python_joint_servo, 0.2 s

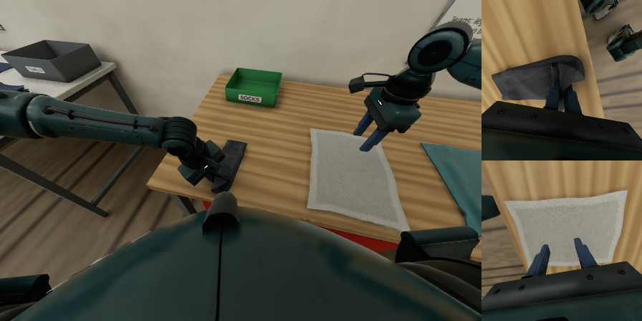R joints 103 77 -95 115 96 -96 -39, 384 -357 972, 0 0 -100, 98 -22 1, 48. L joints 95 32 -111 122 74 -62 -48, 376 53 853, 15 -19 -97, -61 75 -25, 11. Torso joints 354. Base. Head -5 52. Camera 104 -6 1275, 61 -5 -79, -9 -100 0
right.servo_j([1.798, 1.344, -1.657, 2.014, 1.670, -1.670, -0.679])
right.gripper.move(0.048)
left.servo_j([1.660, 0.562, -1.930, 2.124, 1.294, -1.074, -0.831])
left.gripper.move(0.011)
torso.move(0.354)
base.move(0.000, 0.000, 0.000)
head.move(-0.085, 0.909)

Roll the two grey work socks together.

right.servo_j([1.798, 1.344, -1.657, 2.014, 1.669, -1.669, -0.679])
left.servo_j([1.693, 0.495, -1.906, 2.057, 1.448, -1.172, -0.823])
left.gripper.move(0.006)
